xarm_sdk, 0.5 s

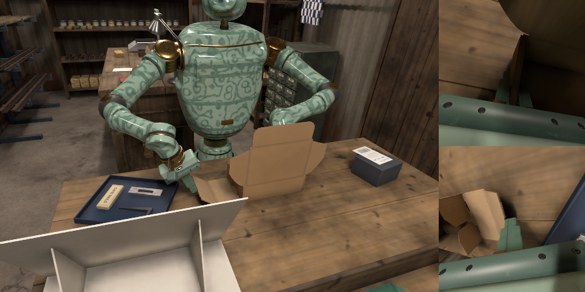R 527 -266 49, 2 40 -91, -4 -91 -40, 0. L 550 97 29, 64 -2 -77, -4 -100 0, 9. Base. Camera 1202 -439 583, -82 31 -48, 35 94 2
right.set_servo_cartesian([527.2, -265.8, 48.8, -156.1, -0.1, -2.4])
right.set_gripper_position(0)
left.set_servo_cartesian([549.6, 97.5, 29.2, -180.0, -39.6, -2.1])
left.set_gripper_position(70)
base.move(0.0, 0.0, 0.0)

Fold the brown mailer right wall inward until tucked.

right.set_servo_cartesian([532.0, -222.4, 49.1, -141.7, -0.1, -2.4])
right.set_gripper_position(1)
left.set_servo_cartesian([550.5, 96.9, 24.5, -180.3, -40.3, -1.7])
left.set_gripper_position(48)
